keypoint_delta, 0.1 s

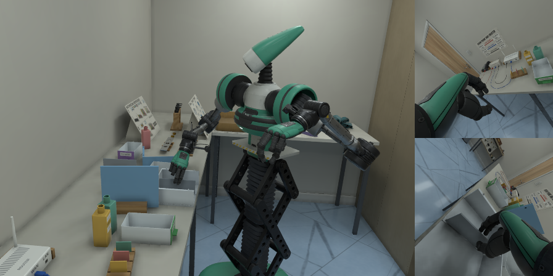R -114 648 1440, -30 95 -2, -4 -4 -100, 20, tips 15 29 124, 23 64 125, 6 64 125, -10 40 66, -21 39 59. L 198 346 956, -30 94 -17, 82 34 45, 26, tips 15 -26 125, 23 -67 125, 7 -67 125, -10 -41 66, -22 -39 59. Base. Camera 719, 1 29 96, 100 -4 0

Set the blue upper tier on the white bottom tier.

R497463504498500510502500486t500493500i500507500m500507500r500500500l500500500 L500500500504502502496498498t500500500i500501500m500500500r500500500l500500500 B500500500
